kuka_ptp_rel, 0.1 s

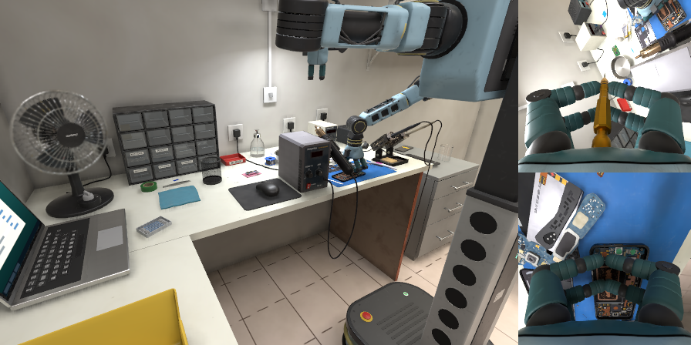R joints 56 6 -102 62 63 -65 -119, 429 -10 748, 0 -4 -100, -100 -10 0, 0, tips 19 -8 109, 19 8 108, -19 5 107, -19 -5 107. L joints 92 84 -81 135 -93 56 -163, 458 199 1169, 55 -42 -72, -58 44 -69, 5, tips 19 10 109, 19 -11 109, -19 -6 108, -19 7 108. Torso joints 786. Base. Camera -353 844 1214, 82 -41 -39, -46 -89 -2

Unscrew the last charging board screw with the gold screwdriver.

R: PTP_REL {A1 0.12, A2 0.14, A3 0.04, A4 0.32, A5 0.00, A6 -0.15, A7 0.11}
R: GRIP(0.0)
L: GRIP(0.0)
